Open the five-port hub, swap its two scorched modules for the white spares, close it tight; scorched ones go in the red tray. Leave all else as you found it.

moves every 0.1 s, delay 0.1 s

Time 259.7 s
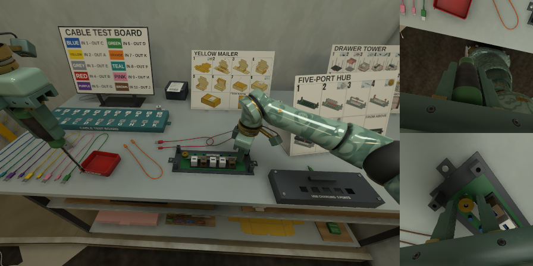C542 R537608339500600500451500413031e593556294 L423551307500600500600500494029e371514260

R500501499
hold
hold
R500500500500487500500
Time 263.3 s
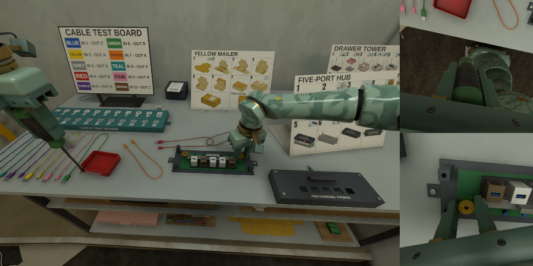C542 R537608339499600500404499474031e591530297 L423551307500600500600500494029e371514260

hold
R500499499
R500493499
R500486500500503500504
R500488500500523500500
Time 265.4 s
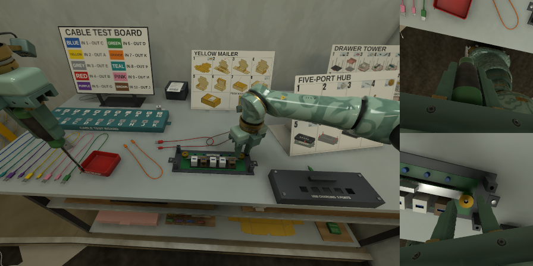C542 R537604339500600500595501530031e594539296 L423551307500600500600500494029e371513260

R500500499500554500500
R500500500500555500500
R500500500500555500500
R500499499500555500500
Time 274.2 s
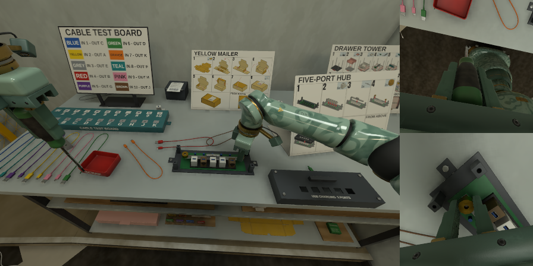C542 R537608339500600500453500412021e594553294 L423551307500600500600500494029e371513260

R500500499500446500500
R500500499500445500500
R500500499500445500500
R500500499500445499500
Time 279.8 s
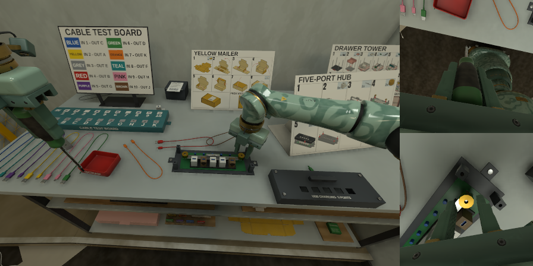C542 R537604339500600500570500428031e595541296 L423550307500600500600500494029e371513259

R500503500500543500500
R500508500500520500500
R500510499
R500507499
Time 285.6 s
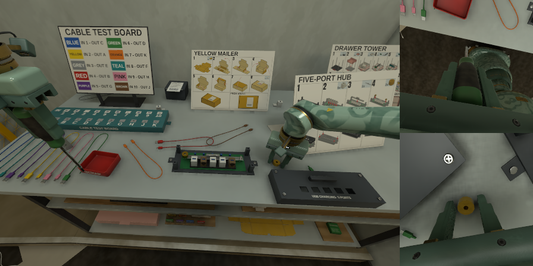C542 R570614336500600500413500549034e612532284 L423550307500600500600500494029e371513259

R500481499
R500465500
R500459500
R500462499
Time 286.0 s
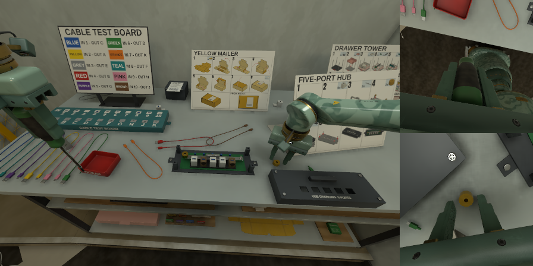C542 R570606336500600501413500549034e613528282 L423550307500600500600500494029e371513259

R500476499
hold
hold
hold
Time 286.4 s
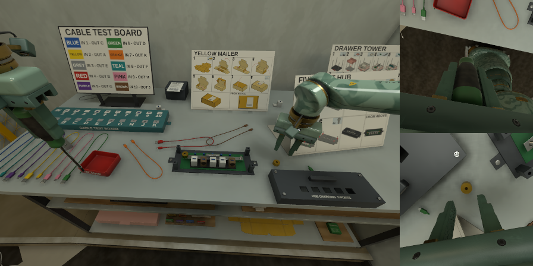C542 R570596336500600501413500549034e614522281 L423550307500600500600500494029e371513260

hold
B500504500
B499511500
B498519500
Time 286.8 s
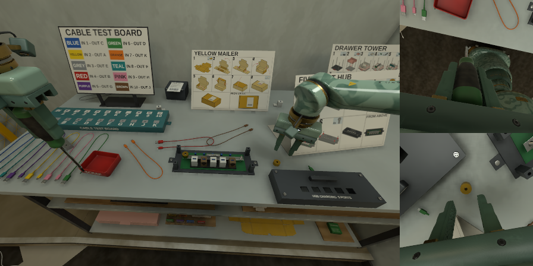C542 R570596336500600500413500549034e613522281 L423550307500600500600500495029e371513259

B497526500
B496533500
B496539500
B496543500
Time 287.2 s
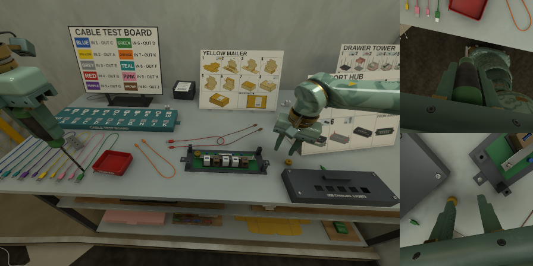C542 R570596336500600500413500549034e615522281 L423550307500600500600500495029e373513260

B495547500
B494551500
B494553499
B495554499
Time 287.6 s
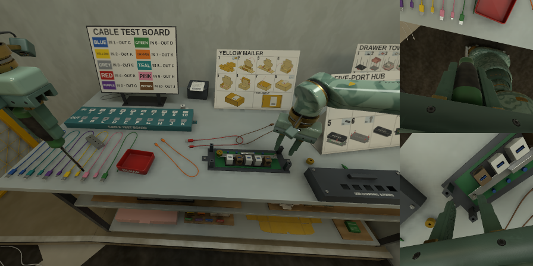C542 R570596336500600500413500549034e616522281 L423550307500600500600500495029e374513260

B495554500
B494552500
B494550500
B495546500
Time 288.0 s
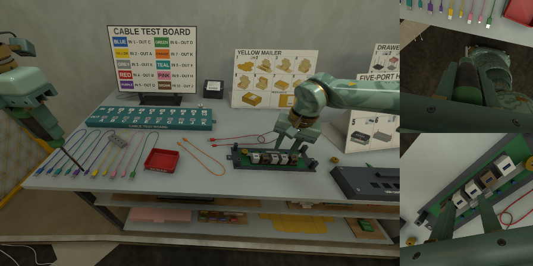C542 R570596336500600500413500549034e616522281 L424551307500600500600500494029e374513260

B496541500
B497536500
B497529500
B497523500
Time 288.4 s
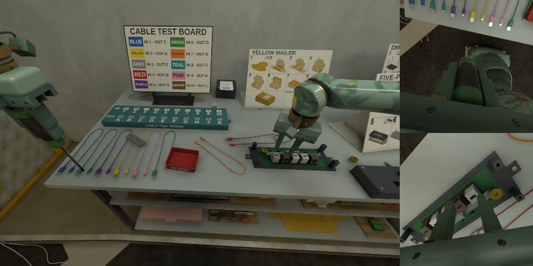C542 R571596336500600500413500549034e615522281 L424551307500600500600500494029e373513259

B498516500
B499508500
hold
hold
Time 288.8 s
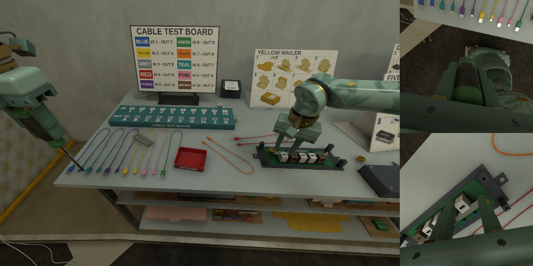C542 R571596336500600500413500549034e614522281 L424551307500600500600500494029e371513259

hold
hold
hold
hold
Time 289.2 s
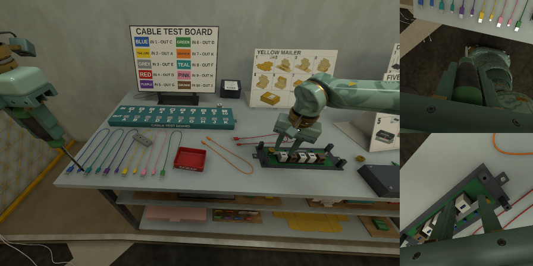C542 R570596336500600500413500549034e614522281 L424550307500600500600500494029e371513260

R500500500500504500500
R500500501500523500500
R499500502500542500500
R499501503501551500500
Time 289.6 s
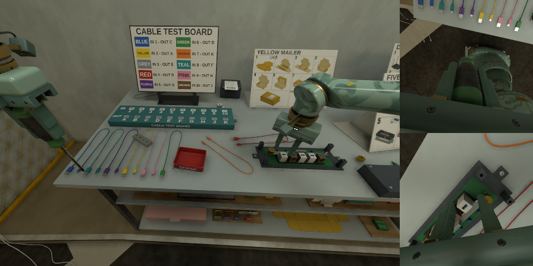C542 R570596337500600500427500569034e613523281 L423550307500600500600500494029e371513259

R499501504501553500500
R500501503501554500500
R500501503501553500497
R499501503501553500497
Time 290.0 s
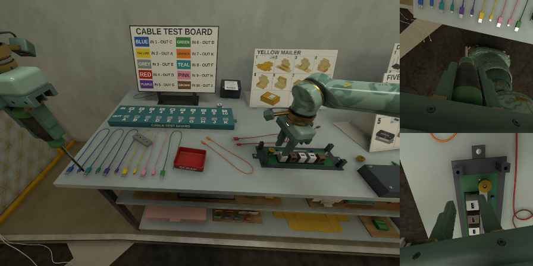C542 R570596338500600500500500600034e613526282 L423550307500600500600500494029e371513259

R499501503500553500500
R499500503500553501500
R499500503501553500500
R500501503501553500500
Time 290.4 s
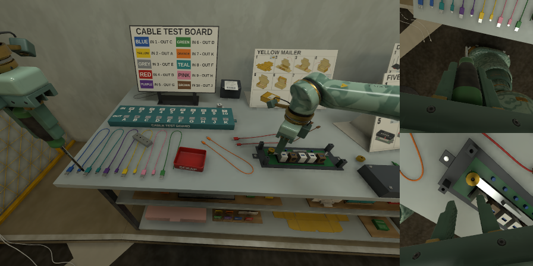C542 R570597340500600500573500568031e612528283 L423550307500600500600500494029e371513259

R499501503501552500500e498502502
R499501504500553500500
R499500504500553500500
R499501503501553500500
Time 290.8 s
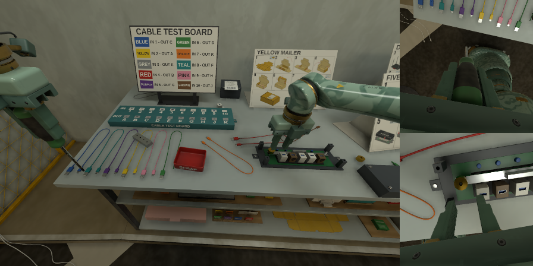C542 R569598342500600500600500493031e612530284 L423551307500600500600500494029e371513260

R499501503501553500500
R500501503500553500500
R499501503500553500500
R499501503501553500500
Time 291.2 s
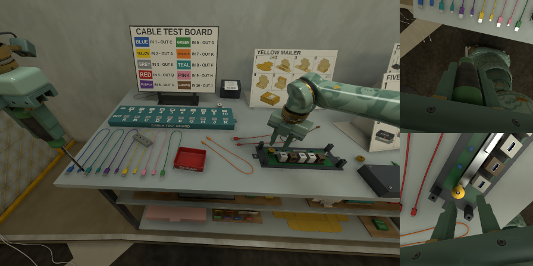C542 R569598343500600500563500422031e611534285 L423551307500600500600500494029e371513260

R499501503501552500500
R500501503500553500500
R499501503500553500500
R499502502500553500500
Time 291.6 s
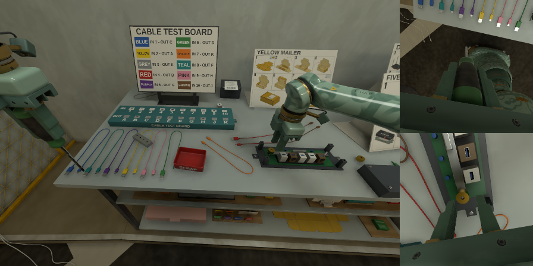C542 R569599345500600500487500401031e610537286 L423551307500600500600500494029e371513260

R500502502500553500500
R500503502500552500500
R499503502501551500500
R499502502501542500500
